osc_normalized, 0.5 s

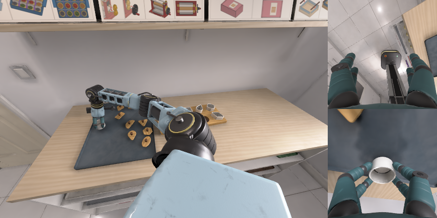R 616 -365 51, 20 19 -96, -71 71 -1, 40, tips 19 -28 131, 19 28 131, -19 28 131, -19 -29 131. L 545 190 311, 0 0 -100, 0 -100 0, 112, tips 19 66 131, 19 -66 131, -19 -66 131, -19 66 131. Base. Head -70 42. Camera 84 -80 578, 25 -70 -67, -94 -34 0

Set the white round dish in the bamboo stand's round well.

[-0.453, -0.217, 0.221, 0.008, -0.002, -0.018, 0.54, 0.000, 0.000, 0.000, 0.000, 0.000, 0.000, 0.000, 0.000, 0.000, 0.000, 0.000, 0.000, 0.000, 0.000, 0.000, 0.000, 0.000, 0.000, -1.00, 0.000, 0.000, 0.000, 0.000, 0.000, 0.000, 0.000, 0.000, 0.000, 0.000, 0.000, 0.000, 0.000, 0.000, 0.000, 0.000, 0.000]
